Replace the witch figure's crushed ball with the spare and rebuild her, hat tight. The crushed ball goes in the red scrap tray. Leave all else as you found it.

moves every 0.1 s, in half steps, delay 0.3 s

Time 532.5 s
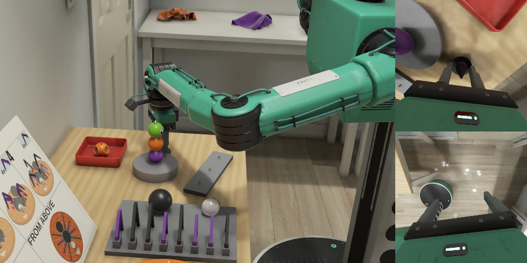C526 R506587708501600500485500599110e587558745 L478671574500600499463501593042e524610494

L502492499
L502478499500500500492
L502454499
L501426498e492458498
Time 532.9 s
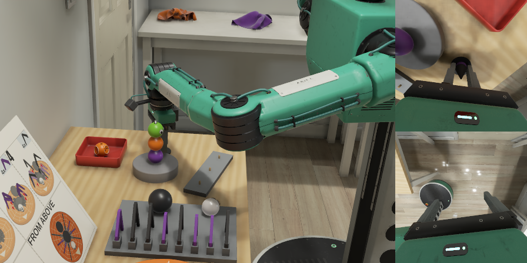C526 R506587708501600500485500599110e587558745 L478671574500600499463501593028e524610494

L501404498
L502390499
L503388497
L502392494
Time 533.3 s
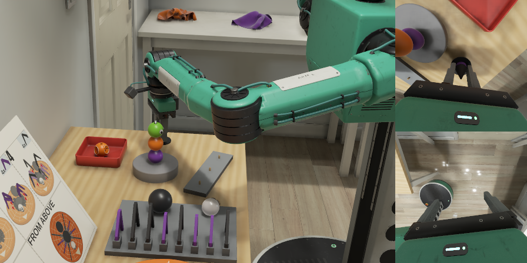C526 R506587708501600500485500599110e587558745 L478662574500600499463501593028e524605494

L502410488500496500500e499452496
L500436479500490500500
L500460471500482500500
L500478466500470500500
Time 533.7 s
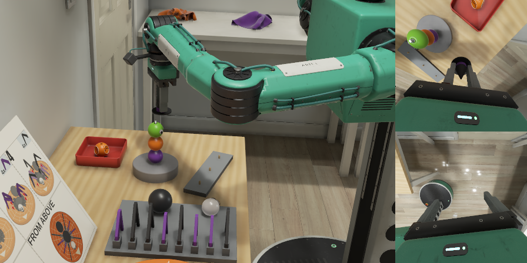C526 R506587708501600500485500599110e587558745 L478639574500600500463501593028e522594493

L499484462500464500500
L501490456500462500500
L500494452500462500500
L499496449500462500500
